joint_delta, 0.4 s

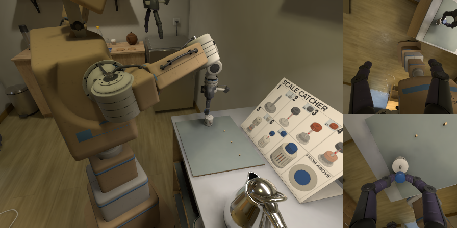R joints 100 -6 -123 50 -69 28 -76, 486 -114 94, 0 -1 -100, -70 -71 1, 18, tips 0 -17 146, 0 18 146. L joints 163 3 -142 86 -56 74 -110, 366 186 420, 0 0 -100, 0 -100 0, 126, tips 0 75 146, 0 -74 147. Torso joints 536. Base. Camera -62 -643 623, 43 68 -60, 84 -54 0

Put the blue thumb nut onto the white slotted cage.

R488502478467516518475485t500516493i500477490 B500500500
